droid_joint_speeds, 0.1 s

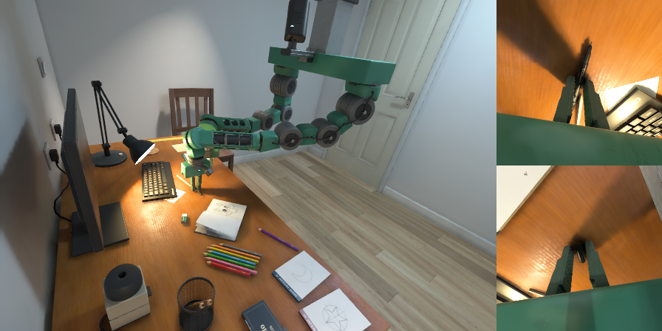R joints -12 -9 76 34 135 126 86, 505 -129 -2, 0 0 -100, -88 47 0, 22. L joints -20 45 25 22 143 113 77, 618 10 -3, 0 0 -100, 100 7 0, 17. Torso joints 241. Base. Camera 933 811 597, -52 -71 -47, -84 53 11

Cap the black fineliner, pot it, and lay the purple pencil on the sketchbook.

[0.00, 0.00, 0.00, 0.00, 0.00, 0.00, 0.00, 1.00, 0.00, 0.00, 0.00, 0.00, 0.00, 0.00, 0.00, 1.00, 0.000, 0.000, 0.000, 0.00]
